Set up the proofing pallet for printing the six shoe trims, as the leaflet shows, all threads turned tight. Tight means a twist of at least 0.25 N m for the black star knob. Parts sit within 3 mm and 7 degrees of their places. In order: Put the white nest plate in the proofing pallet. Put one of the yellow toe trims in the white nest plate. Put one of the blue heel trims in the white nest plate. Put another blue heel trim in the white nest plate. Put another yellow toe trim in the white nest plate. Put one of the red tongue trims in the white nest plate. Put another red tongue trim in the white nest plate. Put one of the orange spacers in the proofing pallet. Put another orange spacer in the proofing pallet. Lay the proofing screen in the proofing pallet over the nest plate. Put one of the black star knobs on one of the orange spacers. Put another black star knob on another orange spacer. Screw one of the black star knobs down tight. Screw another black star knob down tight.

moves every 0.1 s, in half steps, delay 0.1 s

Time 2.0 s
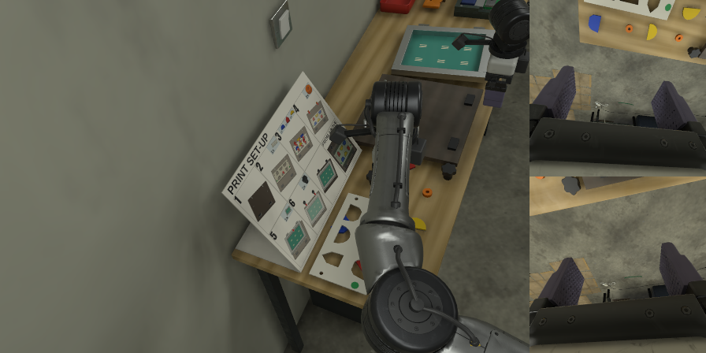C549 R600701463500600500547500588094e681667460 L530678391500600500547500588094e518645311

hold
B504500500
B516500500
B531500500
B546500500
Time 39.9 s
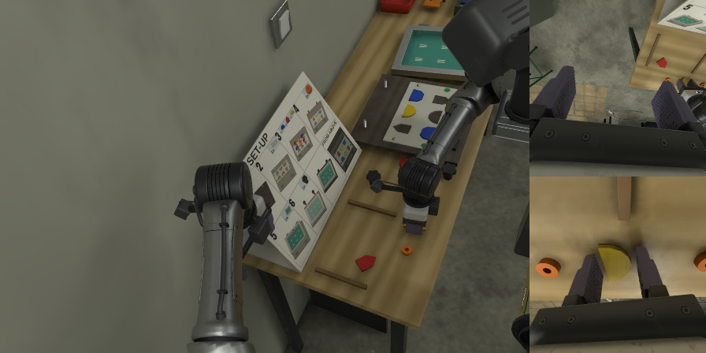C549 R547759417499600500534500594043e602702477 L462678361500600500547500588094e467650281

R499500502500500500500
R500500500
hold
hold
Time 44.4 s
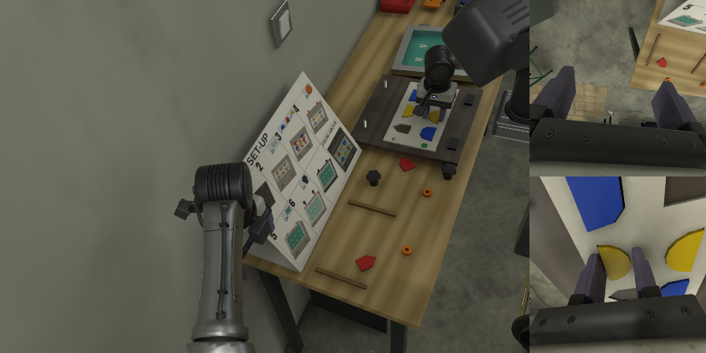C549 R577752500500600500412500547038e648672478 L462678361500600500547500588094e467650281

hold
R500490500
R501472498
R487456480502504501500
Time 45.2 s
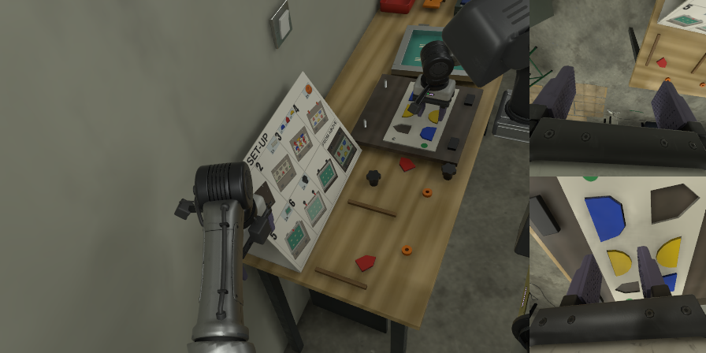C549 R571742490500600500415500552046e648671478 L462678361500600500547500588094e467650281

R429498381500520500500
R432502378498522499500
R430502377498524499500
R428500378500526500500
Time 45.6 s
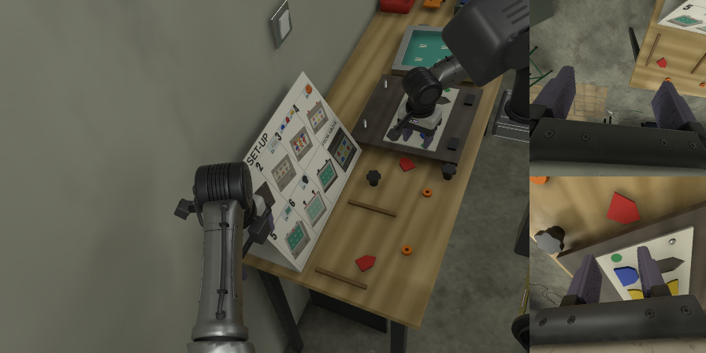C549 R557741466500600501423500564046e635676482 L462678361500600500547500588094e466650281

R428500378500526500500
R430500379499526502500
R430500379498526501500e373542485
R432500379498524499500e368538475
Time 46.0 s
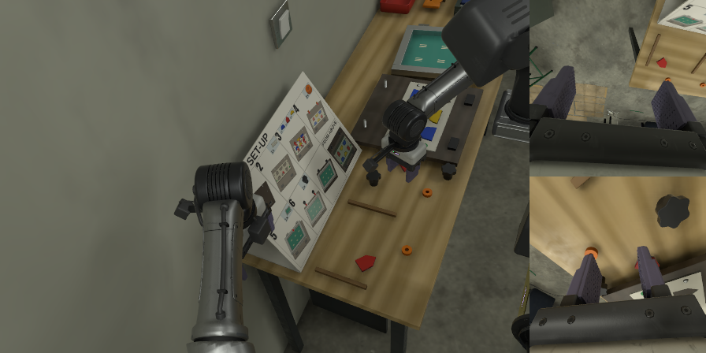C549 R542741441500600501436499577046e612685483 L462678361500600500547500588094e467650281

R429500381500524500500e363538463
R430504379500524500500e365542449
R429512381500522500500e372542439
R437522389498518499500
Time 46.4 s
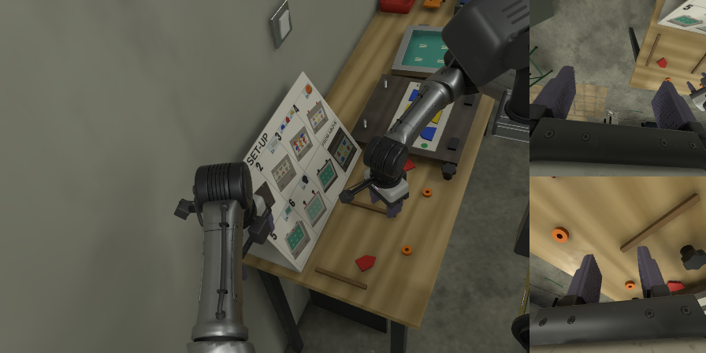C549 R528741417500600501450500587046e584694476 L462678361500600500547500588094e466650281

R445534404499514502500
R461534428499510502500
R474530453500506500500
R486518477500504500500
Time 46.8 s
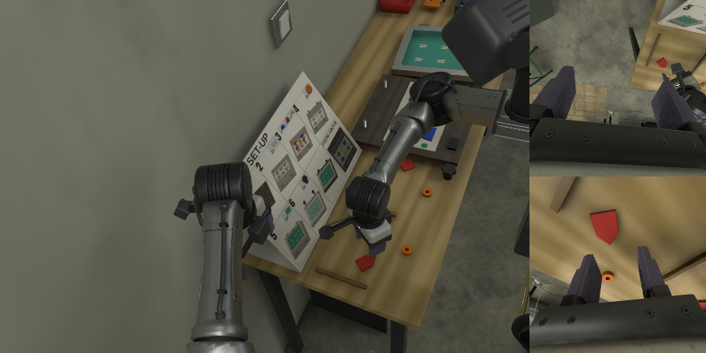C549 R517747397500600500460500591046e565702463 L461678361500600500547500588094e466650281

R494508492
hold
hold
hold
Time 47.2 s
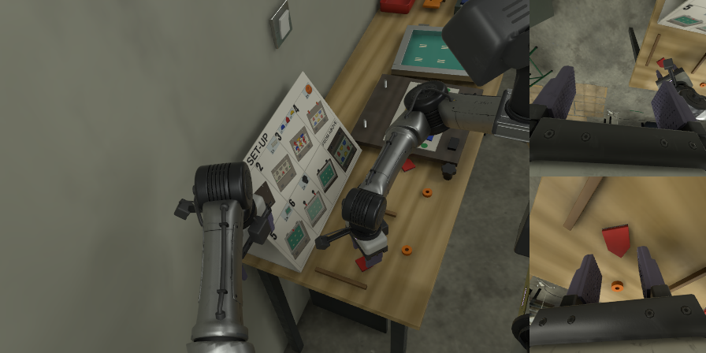C549 R515749394500600500461500592046e562704460 L462678361500600500547500588094e466650281

R499512502
R498526501
R498540499
R501544498
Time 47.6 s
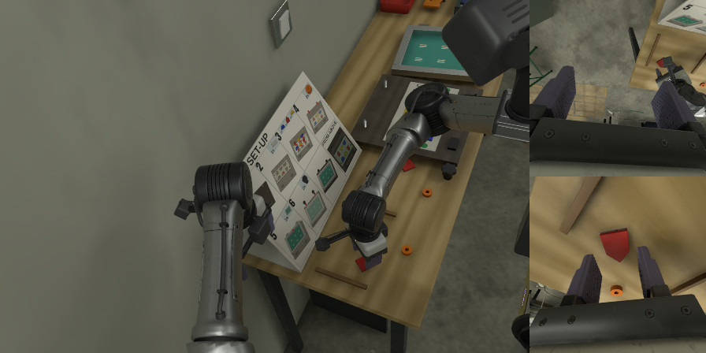C549 R514753394500600500461500592046e563705459 L462678361500600500547500588094e466650281

R500538500
R500524500
hold
hold
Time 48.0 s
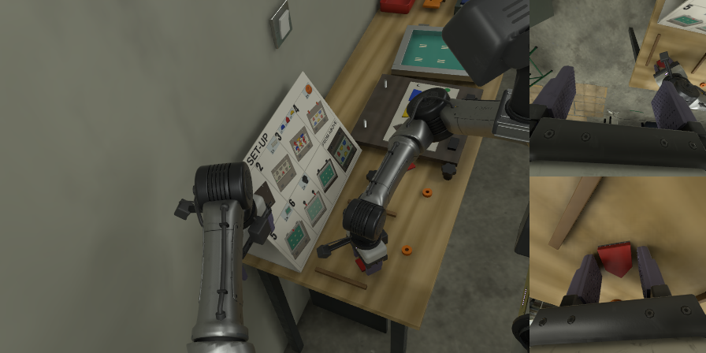C549 R514759394500600500461500592046e564708458 L462678361500600500547500588094e466650281

hold
R499500502500500500481
hold
hold
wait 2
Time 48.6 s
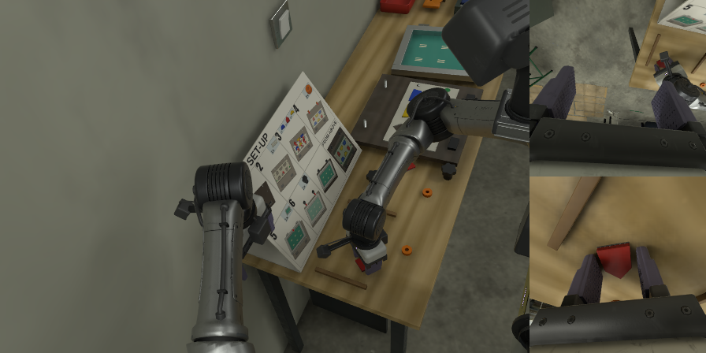C549 R514759394500600500461500592039e564708458 L462678361500600500547500588094e466650281

hold
R500490500
R500472500500500500491
R506444508500502500500
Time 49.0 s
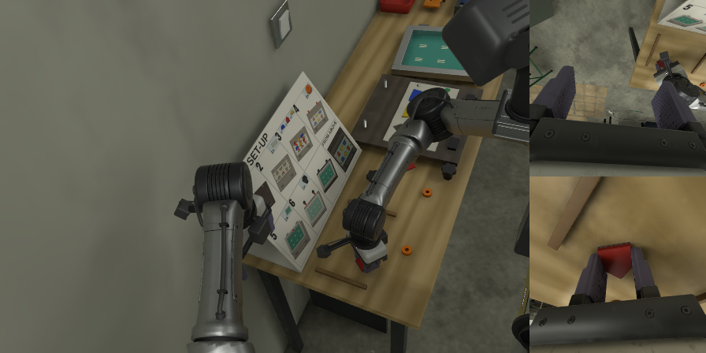C549 R514759394500600500461500592032e564708458 L462678361500600500547500588094e466650281

R514416523500508500500e507456531
R532416553500514500500e535450550
R549442588500518500500e574456566
R565474611499520498500
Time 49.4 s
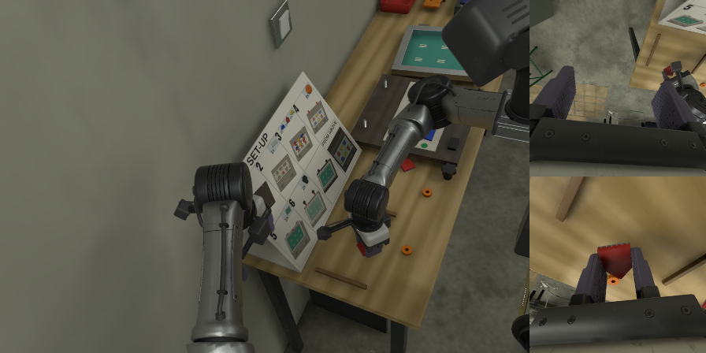C549 R517744399499600500466500594032e566701464 L461678360500600500547500588094e467650281

R573492620499524498500
R572498622500524500500
R570500621500526500500
R571500619500526500500
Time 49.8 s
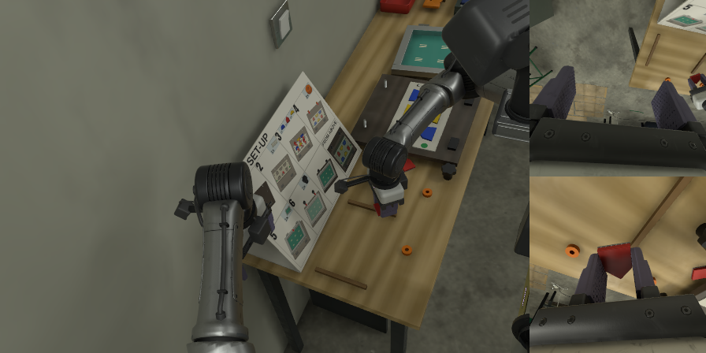C549 R531741422500600500481500598032e591694478 L462678361500600500547500588094e466650281

R571502619501528498500
R571500619502528499500
R568500621500528500500
R570500621500528500500
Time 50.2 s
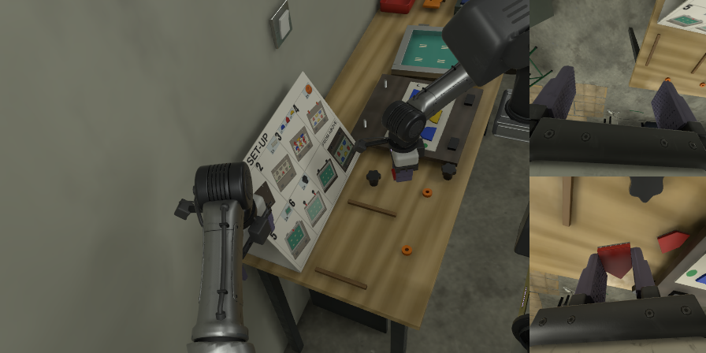C549 R545741446500600500500500600032e618686483 L462678361500600500547500588094e466650281

R570500621500528500500
R571500619502528501500
R569500619502526501500
R569500619501526498500
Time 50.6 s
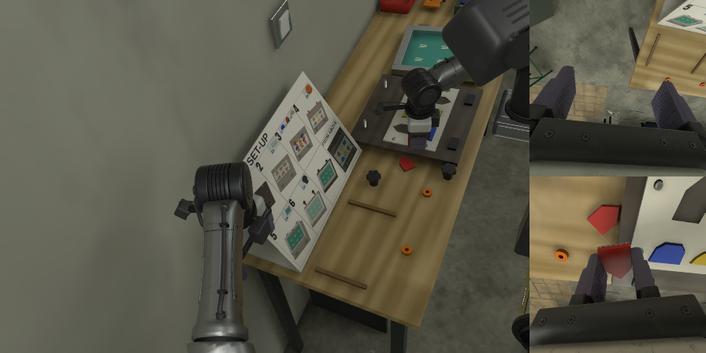C549 R560741471500600499520501598032e639676481 L462678361500600500547500588094e466650281

R570500621501524498500
R570500621500524500500
R571502619502522501500
R564512609502518501500
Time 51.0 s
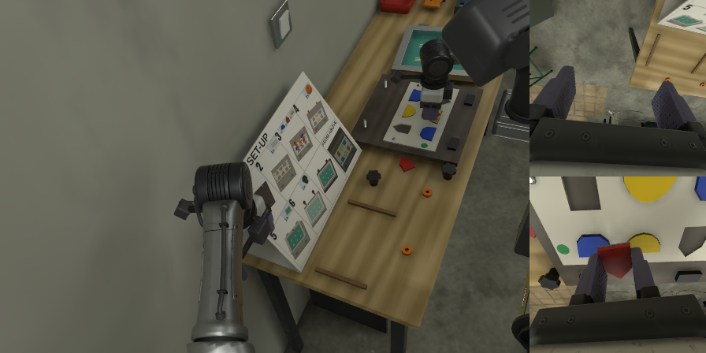C549 R574741496500600499537501593032e650670478 L462678361500600500547500588094e466650281

R553530589502514501500
R535542558500510500500
R515542527
R503532505
